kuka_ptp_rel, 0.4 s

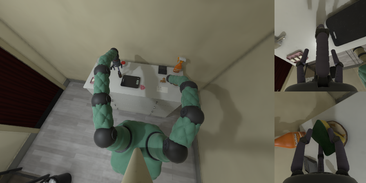R joints 10 60 28 52 -108 45 -26, 751 -361 47, 50 -58 -64, -87 -31 -39, 49. L joints 14 66 2 43 -21 66 -6, 710 344 127, 0 0 -100, 0 -100 0, 85. Torso joints 354. Camera 42 11 946, 46 8 -88, 17 -99 0

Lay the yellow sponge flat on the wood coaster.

R: PTP_REL {A1 0.04, A2 0.29, A3 -0.07, A4 -0.29, A5 0.04, A6 0.09, A7 0.05}
R: GRIP(48.0)
L: PTP_REL {A1 -0.01, A2 0.08, A3 -0.03, A4 -0.08, A5 0.00, A6 0.05, A7 0.00}
